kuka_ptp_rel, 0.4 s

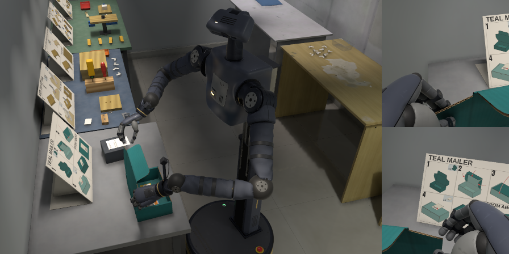R joints 22 54 -45 127 12 -61 96, 503 -172 227, 29 47 -84, 92 -38 11, 22, tips 15 29 124, 21 65 125, 4 65 125, -12 66 122, -28 68 110. L joints 28 43 -41 98 51 -38 41, 580 149 181, 9 -56 -83, -99 5 -14, 0, tips 15 -38 123, 21 -50 125, 4 -52 125, -13 -52 122, -28 -49 109. Torso joints 832. Base. Camera 889 1215 1327, -37 -72 -59, -89 47 -1

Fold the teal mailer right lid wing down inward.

R: PTP_REL {A1 0.19, A2 -4.38, A3 -1.78, A4 -7.10, A5 -1.89, A6 5.56, A7 -2.61}
R: GRIP(15.6)
R: SET_thumb({thumb_x 0.1, thumb_y 1.6, thumb_z 0.0})
R: SET_index({index_x 0.0, index_y -1.6, index_z 0.0})
R: SET_middle({middle_x 0.0, middle_y -2.2, middle_z 0.0})
R: SET_ring({ring_x 0.0, ring_y -3.1, ring_z 0.0})
R: SET_little({little_x -0.1, little_y -3.4, little_z 0.0})
L: PTP_REL {A1 -0.05, A2 0.05, A3 0.03, A4 0.10, A5 -0.04, A6 0.00, A7 0.05}
